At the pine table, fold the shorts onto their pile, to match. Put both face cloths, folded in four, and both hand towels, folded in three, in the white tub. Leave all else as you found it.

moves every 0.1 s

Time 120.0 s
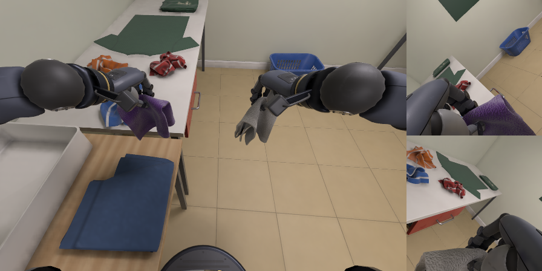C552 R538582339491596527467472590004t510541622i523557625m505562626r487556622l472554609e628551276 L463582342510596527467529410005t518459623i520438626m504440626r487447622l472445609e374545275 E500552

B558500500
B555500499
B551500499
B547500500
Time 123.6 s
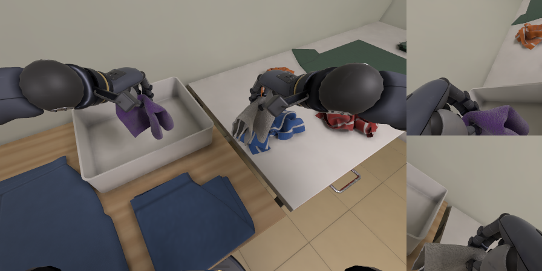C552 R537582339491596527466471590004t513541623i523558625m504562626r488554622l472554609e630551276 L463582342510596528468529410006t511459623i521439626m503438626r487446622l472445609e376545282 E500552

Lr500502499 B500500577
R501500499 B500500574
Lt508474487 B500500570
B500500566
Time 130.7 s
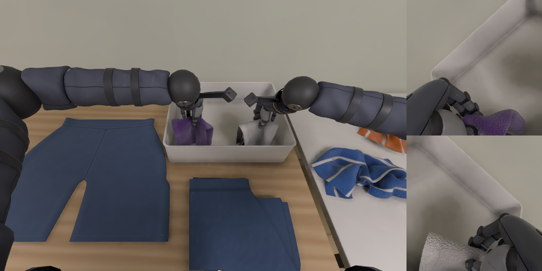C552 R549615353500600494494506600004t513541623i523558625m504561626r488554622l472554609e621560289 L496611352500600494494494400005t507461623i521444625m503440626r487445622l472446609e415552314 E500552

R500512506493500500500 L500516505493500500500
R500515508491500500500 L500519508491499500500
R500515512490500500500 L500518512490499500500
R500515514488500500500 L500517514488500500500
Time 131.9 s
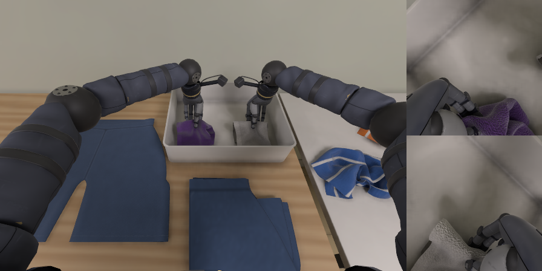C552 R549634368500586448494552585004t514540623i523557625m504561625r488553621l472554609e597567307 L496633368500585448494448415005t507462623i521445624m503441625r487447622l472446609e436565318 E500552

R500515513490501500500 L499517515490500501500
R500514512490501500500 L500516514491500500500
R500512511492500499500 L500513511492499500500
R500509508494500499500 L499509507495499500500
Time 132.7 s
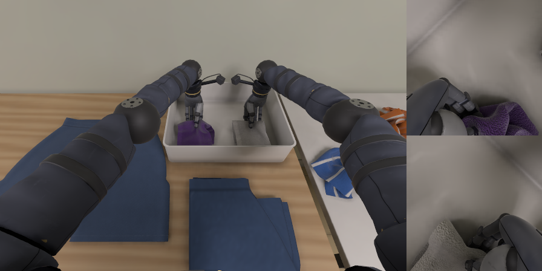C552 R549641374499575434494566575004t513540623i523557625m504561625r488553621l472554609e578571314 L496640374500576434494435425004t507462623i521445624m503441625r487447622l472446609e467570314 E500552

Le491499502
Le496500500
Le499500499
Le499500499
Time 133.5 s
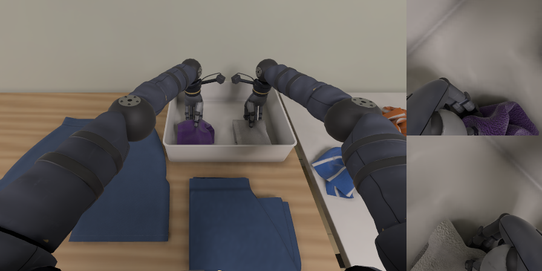C552 R550640374500575434494566575004t513540623i523557625m504561625r488553621l472554609e579570314 L496640374500576435494435425004t507462623i521445624m503441625r487447622l472446609e465569315 E500552

Le500500498
hold
hold
hold
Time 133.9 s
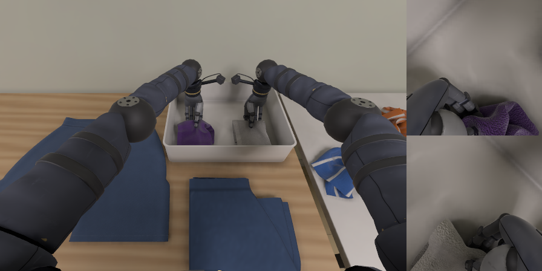C552 R549640374500575434494566575004t513540623i523557625m504561625r488553621l472554609e578571314 L496640374500576435494435424004t507462623i521445624m503441625r487447622l472446609e465570315 E500552

R500500500501500500500i497484494 L500499500501500500500
R499500500502500500500t504521491i497488495m500492497r500501500l500502500 Lt510476490i500510496m501507497r500499500l500498500
R499499500502500500500t503507498i498496499m500496499r500504500l500505500 L499500500501500500500t508491497i500502499m501503499r500495500l500494500
R500499501502499500500t502494501i499503500m500501500r500508500l500507500 L500500500502500500500t508503501i500495501m501499501r500492500l499492500
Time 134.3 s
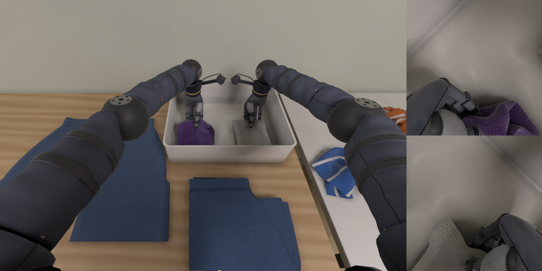C552 R549640374500577436494564576005t513539623i522558625m504561625r488555621l472557609e580570314 L496640374500577436494436423005t508463623i522445624m504441625r487445622l472444609e461570316 E500552

R501499501502499500500t502491501i499506500m500503500r500509500l500507500 Lt507507501i499491501m500496500r501491500l500492500
R500500500502500500500t502493501i499503500m500501500r500505500l500505500 L500499501502500500500t507505501i499494501m500497500r500495500
R500499500502500500500t502490500i499507500m500505500r500506500l500508500 Lt504509500i500491500m500493500r500493500l501493500
R500499500502500500500t501491500i500504500m500504500l500506500 L500499500501500500500t502506500i500495500m500495500r500495500
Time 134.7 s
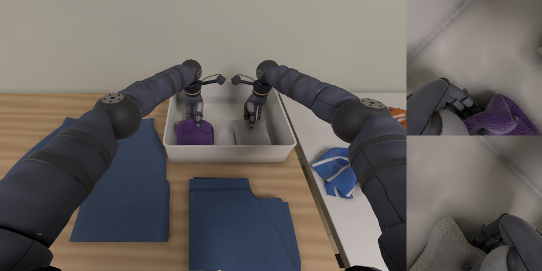C552 R549640375500579438494562579023t515528625i521565626m504565625r488565621l472567609e582570313 L496640374500578438494438422023t516472625i521434625m504435625r487435621l472433609e457569317 E500552

Rt500495500 Lt499503500i500498500m500497500
Rt500501500
Rt500503500
hold
R500500500t499499500i500501500m500501500r500502500l500502500 L500500501501500500500t500501500i500498500m500499500r500498500l500498500
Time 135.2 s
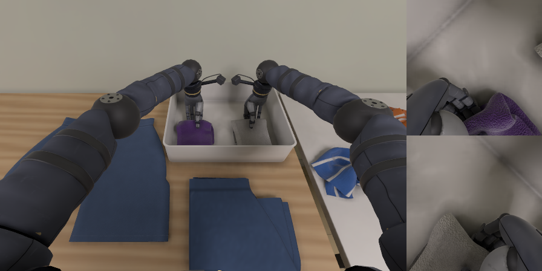C552 R549640375500579439494561579025t516527625i521567625m504567625r488567621l472569609e583570313 L496640375500579438494438421025t515473625i521434625m504433625r488433621l473431609e456569317 E500552

R500499504503500500500 L501499505503501500500
R500497509506500500500t500497500i500503500m500503500r500503500l500503500 L501497509506501500500t500502500i500497500m500498500r500498500l500497500
R500494513509500500500t500497500i500504500m500504500r500504500l500503500 L501494513510501499500t500504500i500496500m500496500r500497500l500496500
R500491515512499500500i500503500m500503500r500502500 L500491515513500499500t500502500i500498500m500497500l500498500
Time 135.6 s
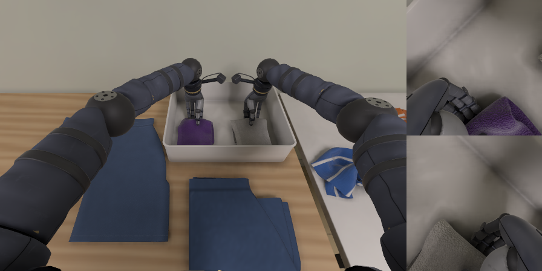C552 R549638379500585447494553585032t515524625i521570626m504570625r488571621l472572609e584569313 L496638379500585448493448415032t515476625i521430625m504430625r488430621l473427609e453568317 E500552

R500488512514499501500t500495500i500505500m500505500r500505500l500505500 L499488512514500499500t500505500i500495500m500495500r500495500l500495500
R501486507514499501500t500497500i500502500m500502500r500502500l500503500 L499486507514501499500t500502500i500498500m500498500r500497500l500498500
R501482502514499500500t500493500i500506500m500506500r500506500l500506500e526488490 L498482502514502499500t500507500i500494500m500494500r500494500l500493500
R500478498513499500500t500498500i500502500m500502500r500502500l500502500 L497478498513502499500t500502500i500498500m500498500r500498500l500498500
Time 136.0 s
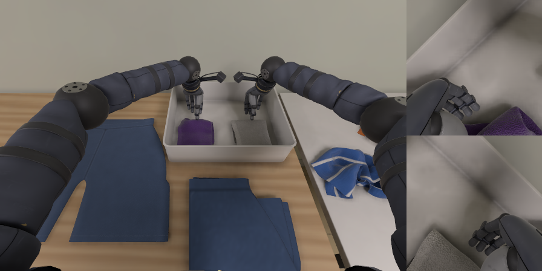C552 R549632383501594466492534594042t515518625i521575626m504575626r488576621l472578609e593566310 L496632383500594467490467406042t515481625i521425626m504425625r488424621l473422609e440564318 E500552

R500473494513498501500t500493500i500507500m500507500r500507500l500507500 L496473494513501499500t500508500i500493500m500492500r500493500l500493500
R499469492514498501500t500498500i500502500m500502500r500502500l500502500 L495470492513501500500t500502500i500498500m500498500r500498500l500499500
R500468491513498501500t500492500i500508500m500508500r500508500l500508500 L496468491513502500500t500508500i500492500m500492500r500492500l500493500
R500469491512498501500t500498500i500502500m500502500r500502500l500502500 L497469490512502499500t500502500i500498500m500498500r500498500l500498500
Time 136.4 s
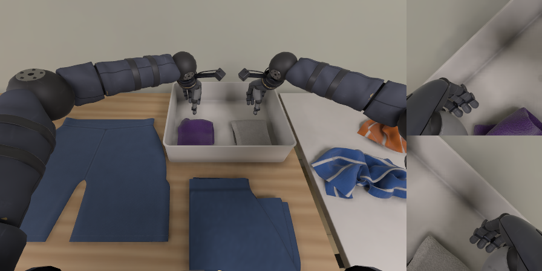C552 R549621381500599484489516598051t515514625i521580626m504580626r488580622l472583609e605561304 L494621381500599484489484402051t515486625i521420626m504420625r488420622l472418610e427556317 E500552

R500472489509498500500t500493500i500506500m500506500r500506500l501505500 L497472488509503499500t500507500i500494500m500494500r500494500l501496500
R500475487505498500500t500498500i500502500m500502500r500502500l501501500e514487490 L497475487506503500500t500503500i500498500m500498500r500498500l500498500
R500476485503497500500t500494500i500505500m500505500r500506500l501504500 L496476484504503500500t500506500i500495500m500495500r500495500l500495499
R500477482503497500500t500497500r500503500l500503500 L495477481503503500500t500503500e482484493
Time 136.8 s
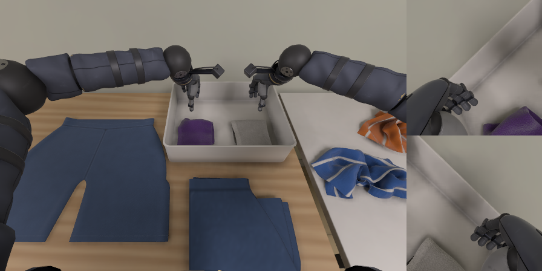C552 R549608374501600494485506599064t515508625i521586626m504586626r487587622l473589609e612556298 L492608374500600495484496401064t515492625i521414626m504414625r487414622l473412609e418550314 E500552

R500478478504497500500t500495500i500505500m500505500r500505500 L495477478503503500500t500504500i500495500m500495500r500495500
R500478476504497501500l500503499 L494478477503503500500t500504500i500496500r500496500
R500483479502497501500 L495483480502502500500
R500488485501498500500 L496489485502502500500m500499500
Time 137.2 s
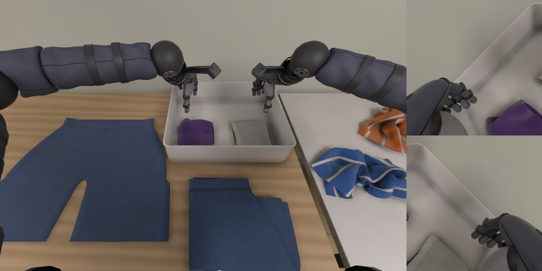C552 R549600366500600500481500598071t515504625i521590626m504590626r487590622l473592608e618553293 L490600366500600500480500402072t515497625i521410626m504410625r487409622l473411609e411545312 E500552

R499495493 L498495493
hold
hold
R501500500
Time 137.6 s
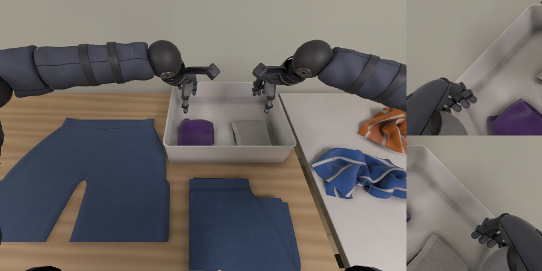C552 R549599364500600500481500598071t515504625i521590626m504590626r487590622l473593608e619553292 L490599365500600501480501402073t515497625i521410626m504410625r487409622l473411609e409544310 E500552

L500500499
hold
R500502502499500500500t500497500i500503500m500503500r500502500l500502499 L500502501498500500500t500502500i500498500m500498500r500498500l501498500
R500507506496501500500 L502507506496499500500
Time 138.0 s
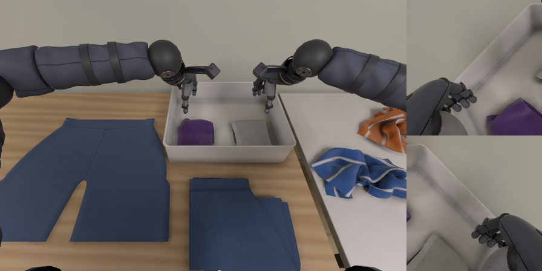C552 R549599365500600499481501598072t515503625i521590626m504590626r487591622l473593608e619553292 L490600365500600500480500402073t515497625i521409626m504410625r487409622l473410609e409544311 E500552

R500513511493502500500t500494500i500505500m500505500r500506500l500504498 L504513510493498500500t500505500i500495500m500494500r500495500l500495498
R501518515491503499500 L504518514490497501500l499494498
R501521517489503499500t500494500i500506500m500506500r500507500l499506497 L504522515488496501500t500506500i500493500m500493500r500493500l499492497
R500522516488503500500l499506497 L504523515488496501500
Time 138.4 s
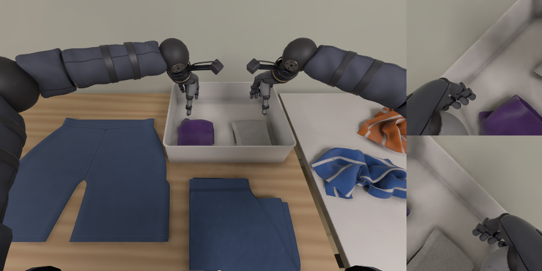C552 R550608371500599483485517597087t514496625i521598626m504597626r487599622l473594607e613555298 L492608370499599483485483403088t515504625i521401626m504402625r487401622l472401605e416548314 E500552

R500523514488503500500t501494499i500506499m500507499r500506500l499506497 L504523514488497500500t500506499i500494499m500494500r500493500l500495497e523510508
R500523513489503499500l499506497 L505523513488497500500
R499524512489503499500t500495499i500505499m500505500r500505500l499509496 L505524511489496501500t501505499i500496499m500495500r500496500l500495498
R498525512488503499500 L504525510489496502500
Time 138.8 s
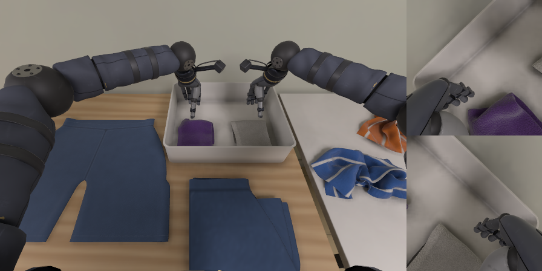C552 R550617375500595468489532594096t515490624i521603625m504603625r487604622l473598606e603559305 L494617374500595468489468406097t515509624i521397625m504397625r487396622l473400604e427554317 E500552

R498525511488503499500t500498499m500503500r500503500 L504525510488497501500i500498500m500497500r500498500l499496498
R497526510488503498500 L504526509488497501500t500501500
R497527507490503498500t500499500i500501500l500503499 L504527507490498501500t500501500i500499500r500499500
R498528503493502499500 L503528503492498501500r500499500
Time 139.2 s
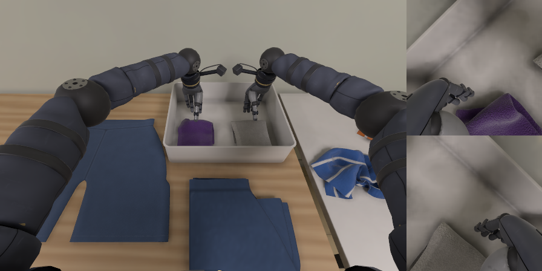C552 R548630379500587450494550587096t515488623i521605625m504606625r487607622l472603603e590564311 L496630377500587450494450414097t515512623i521395624m504394626r487394622l472396602e442562318 E500552

R500525499495501499500e486509504 L501526499495498501500
R500519497 L500520496t500501500
R500512498l500500501 L499512496
hold
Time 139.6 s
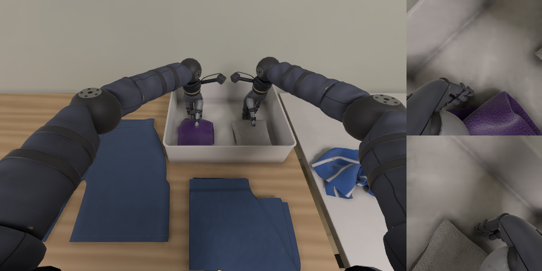C552 R548637378500585447495552585096t515488623i521604625m504606625r487607622l472605602e586567313 L496637376500585447495447415097t515513623i521394624m504394626r487393622l472396602e446567318 E500552

R500501499
Rl500501500
hold
R500500499 L500500499
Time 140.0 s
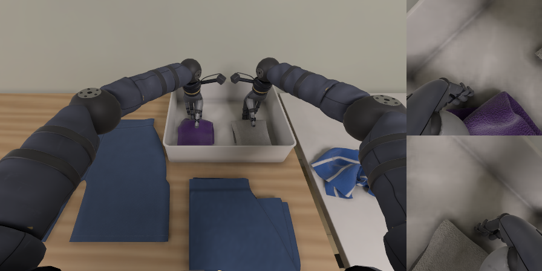C552 R548637378500585448495552585096t515488623i521604625m504606625r487607622l472604602e586567312 L496637376500585448495448415097t515512623i521394624m504394626r487393622l472396602e446567318 E500552

R500500496 L500500497
R500500493 L500500494
R500500490 L500500491e490496501
R500500489 L500500489
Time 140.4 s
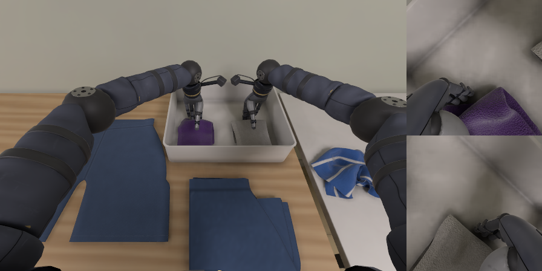C552 R548637375500585448495552585096t515488623i521604625m504606625r487607622l472605602e589567311 L496637374500585448495448415097t515512623i521394624m504394626r487393622l472396602e443566318 E500552

R501499488 L499499488
R500499487 L499500488
R500500487 L500500488
R500501487 L501500488
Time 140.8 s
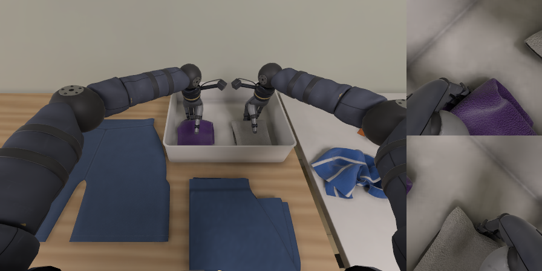C552 R548637369500585448495552585096t515488623i521604625m504606625r487607622l472605602e595567309 L496637368500585448495448415097t515512623i521394624m504394625r487393622l472396602e438565318 E500552

R500500487500501501500 L500500488
R500500488 L500500488500501500500
R500500488500500500500 L499499488
R500500487 L499499488
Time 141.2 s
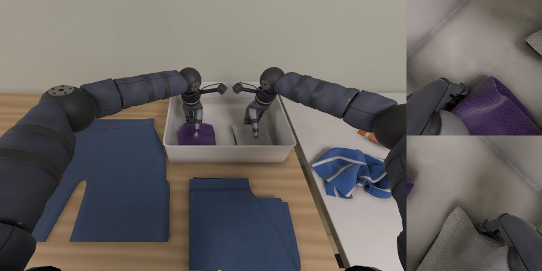C552 R548637364500586448495552585096t515488623i521604625m504606625r487607622l472605602e599567306 L496637363500585448495448415097t515512623i521394624m504394625r487393622l472396602e433565317 E500552

R500500487 L500500488
R500500488e508497495 L500500488
R500500488e508496495 L500500488
R500499488e507497496 L500500489
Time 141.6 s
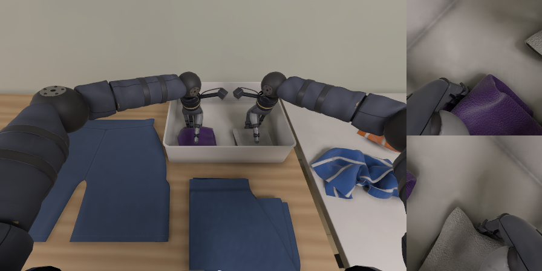C552 R548638359500586448495552585096t515488623i521604625m504606625r487607622l472605602e603566304 L496637359500585448495448415097t515512623i521394624m504394625r487393622l472396602e430565317 E500552

R500500491 L500500492
R500500494 L500500495
hold
L500500499
hold
